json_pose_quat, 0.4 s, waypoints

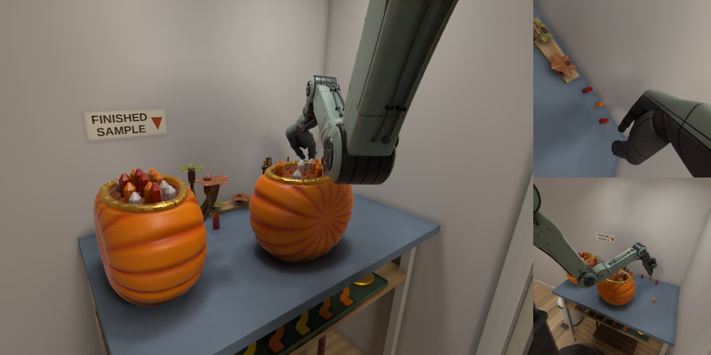R 538 -467 172, -8 -43 -90, 99 -16 0, 8, tips 19 37 148, 21 76 151, 8 52 89, -13 48 80. Base. Camera -13 336 414, 64 -70 -31, -74 -68 2
{"arm": {"position": [0.538, -0.467, 0.172], "rotation": [0.144, 0.743, 0.631, -0.173], "gripper": 0.008, "thumb": [0.019, 0.037, 0.148], "index": [0.021, 0.076, 0.151], "middle": [0.008, 0.052, 0.089], "ring": [-0.013, 0.048, 0.080]}, "base": [0.000, 0.000, 0.000]}

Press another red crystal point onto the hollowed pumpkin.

{"arm": {"position": [0.619, -0.521, 0.092], "rotation": [0.221, 0.656, 0.691, -0.210], "thumb": [0.019, 0.036, 0.148], "index": [0.020, 0.075, 0.150], "middle": [0.008, 0.053, 0.089]}}
